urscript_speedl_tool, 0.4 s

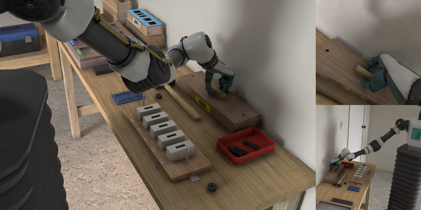R 213 638 1068, 0 100 0, 87 0 49, 36, tips 15 21 124, 23 73 125, 6 72 125, -10 40 66, -21 39 60. Base. Camera 1504, 1 55 83, 100 -1 0

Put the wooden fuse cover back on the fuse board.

speedl(in_tool([0.001, 0.000, 0.001, 0.00, 0.00, 0.00]), a=5)
rq_move(223)
set_thumb([0.000, 0.032, 0.000])
set_index([0.000, -0.025, 0.000])
set_middle([0.000, -0.029, -0.002])
set_ring([0.000, 0.000, 0.000])
set_little([0.000, 0.000, 0.000])
set_base([0.000, 0.000, 0.000])
